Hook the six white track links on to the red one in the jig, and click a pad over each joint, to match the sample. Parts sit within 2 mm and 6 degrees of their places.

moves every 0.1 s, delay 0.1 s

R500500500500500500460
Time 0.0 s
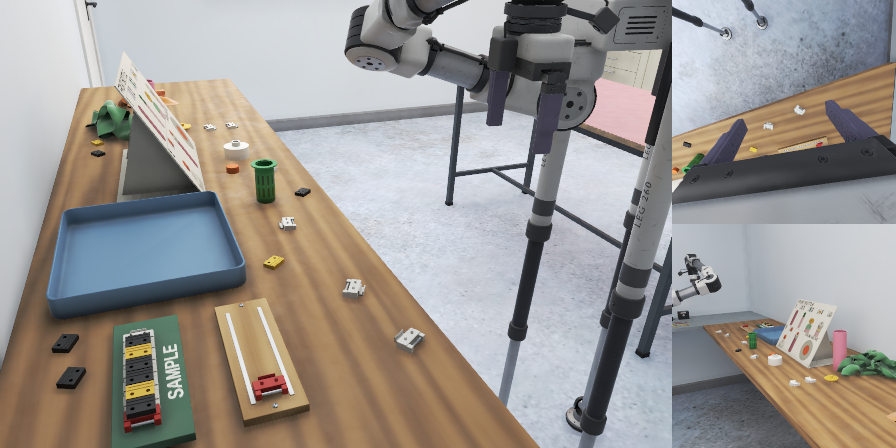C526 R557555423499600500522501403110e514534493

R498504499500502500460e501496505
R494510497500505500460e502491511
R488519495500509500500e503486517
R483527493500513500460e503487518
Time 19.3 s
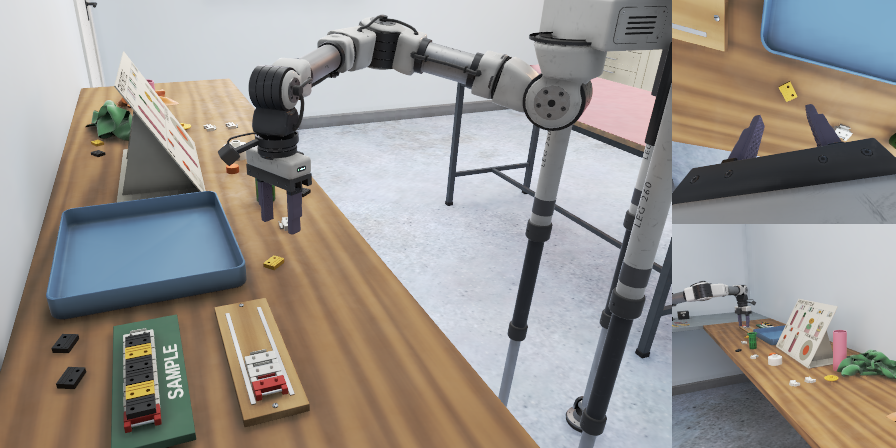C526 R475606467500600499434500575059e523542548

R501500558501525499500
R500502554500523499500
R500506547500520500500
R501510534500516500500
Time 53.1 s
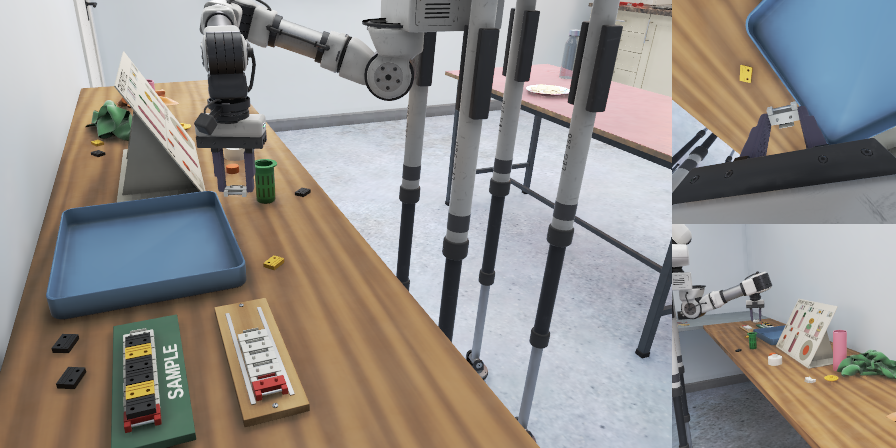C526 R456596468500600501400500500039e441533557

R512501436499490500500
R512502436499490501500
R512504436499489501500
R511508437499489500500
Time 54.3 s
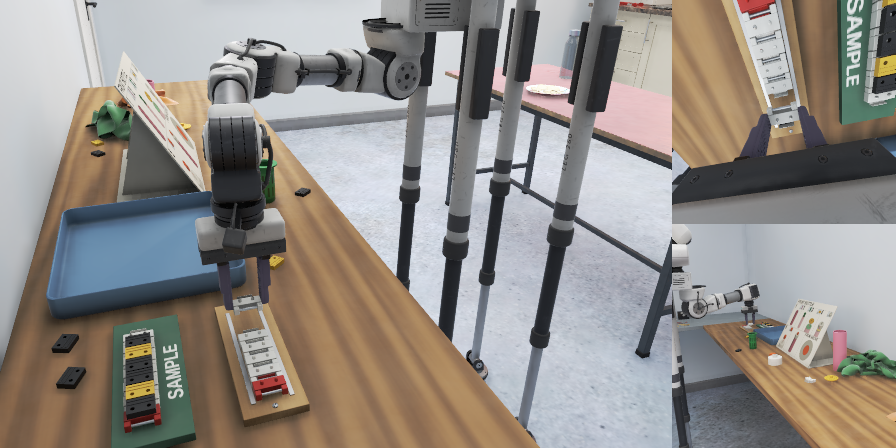C526 R468613412500600500406500466039e458550502

R499505500
R500503500
hold
hold
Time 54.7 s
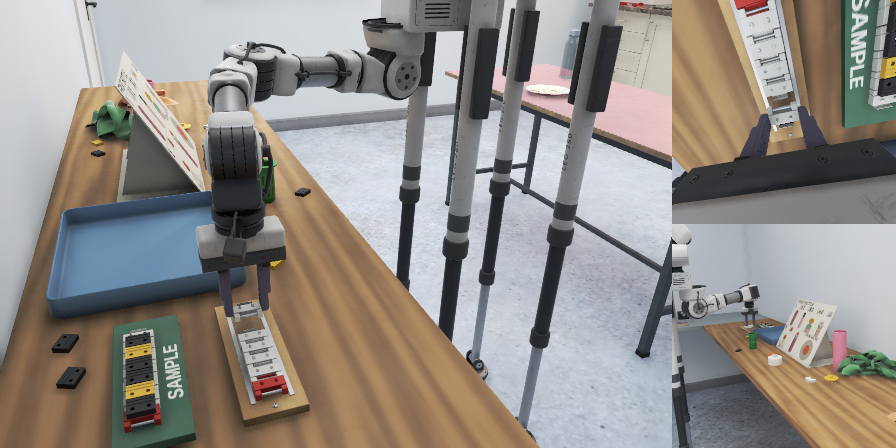C526 R468615412500600500406500467039e458551501

hold
R501504499
R501507497
R501509496
R501509496
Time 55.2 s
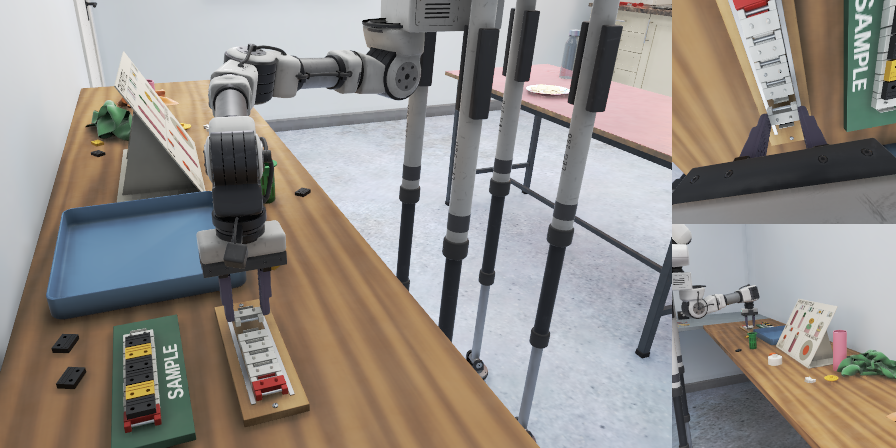C526 R468617410500600500406500467039e459552500

R501508497
R501506498
R500506499
R500506500
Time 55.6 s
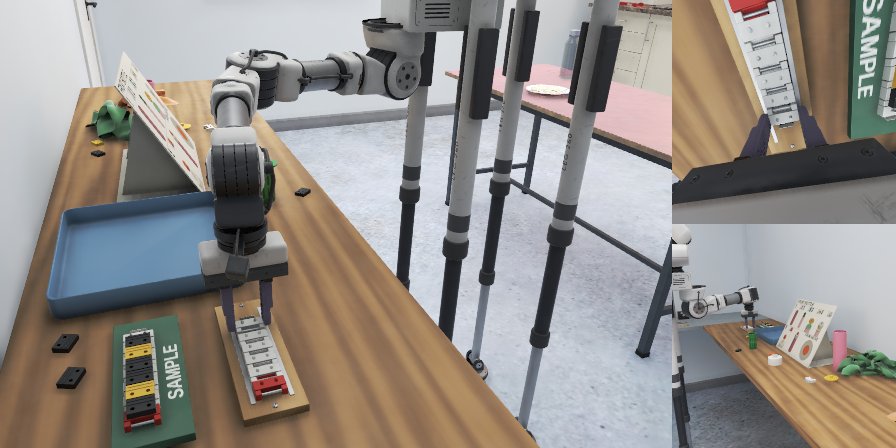C526 R469620410500600500406500467039e460554499

R500503500
R500501500
hold
hold
R500501500500500500514
R500501500500500500512
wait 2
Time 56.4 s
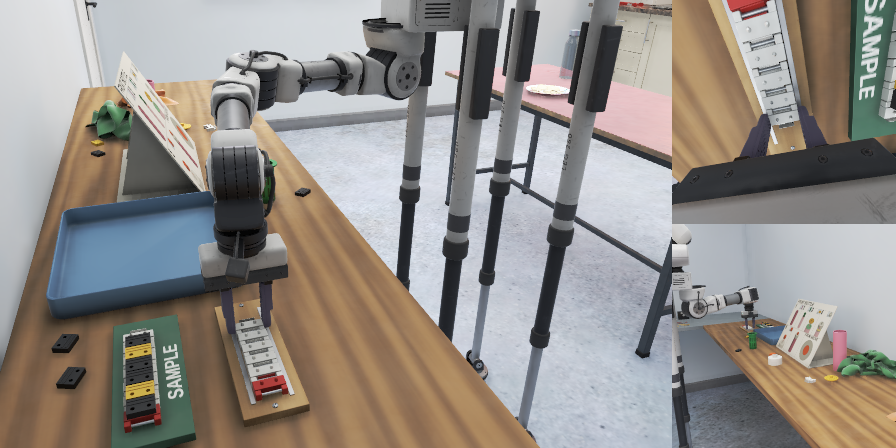C526 R468621410500600500406500467052e459554499

hold
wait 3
R500492500500500500508
R500483501500501500500
R498475509500504500500
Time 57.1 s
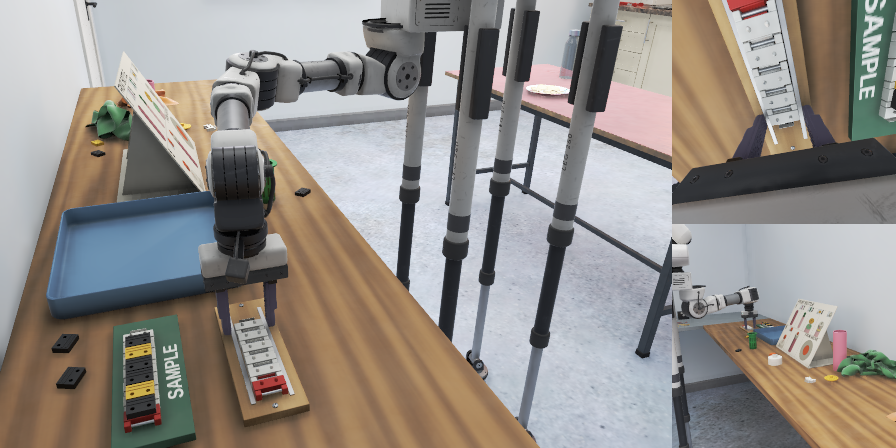C526 R469619410500600500406500467051e459552500

R494471520500507500500
R490473536500511500500
R487479551500514500500
R484487559500516500500
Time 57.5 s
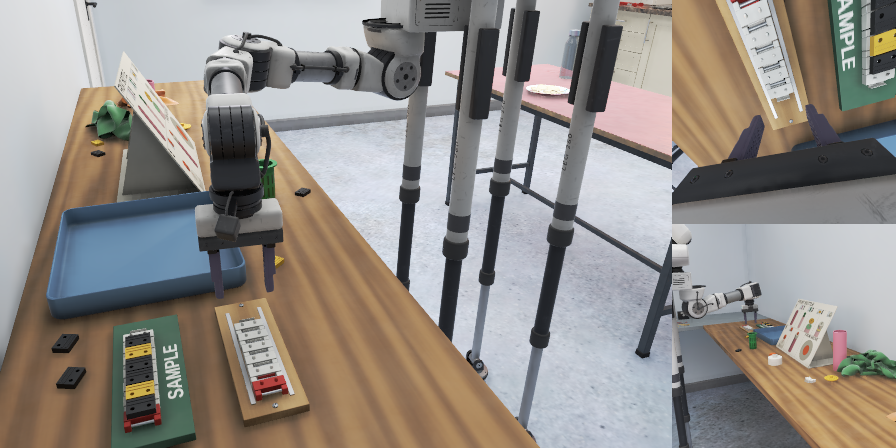C526 R465608421500600500402500479059e451544514

R483493561500516499500
R484497561501516499500
R484499561501516499500
R484500561501516499500
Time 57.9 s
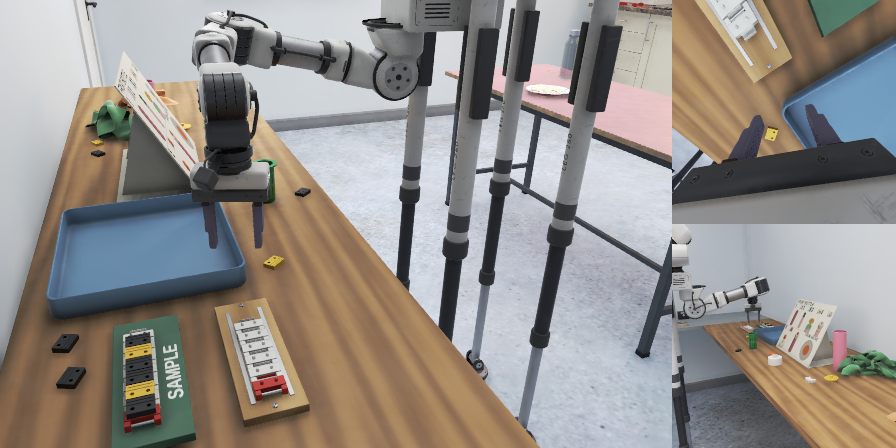C526 R458605447499600499400499503059e442538540

R483500562501516499500
R483500562500516500500
R484500561500516500500
R484500561501516499500
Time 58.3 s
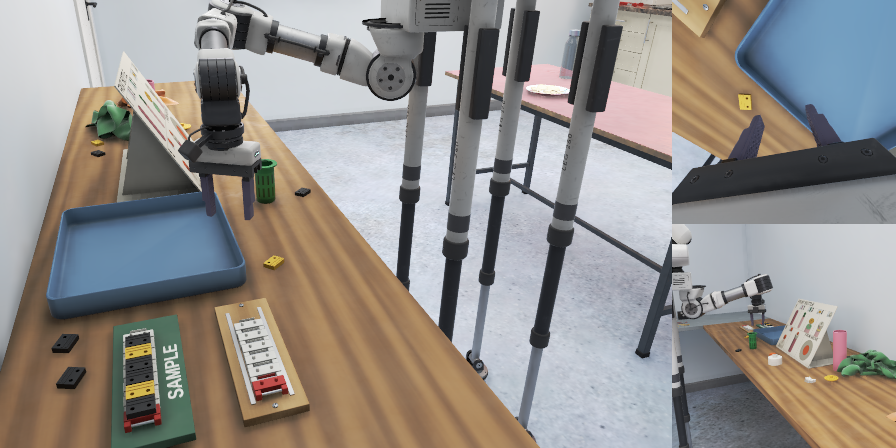C526 R451605474499600499404500527059e441535567

R483500562501516499500e512499561
R483500562500516500500
R483500561500515500500
R483500561501515500500
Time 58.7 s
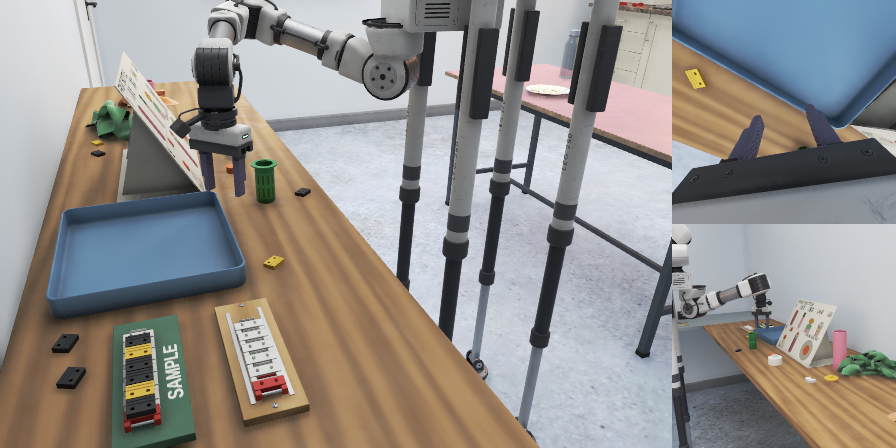C526 R443605500499600499413500549059e448534593

R484500561501516499500
R484500561501516499500
R484500561500516500500
R483500561500516500500
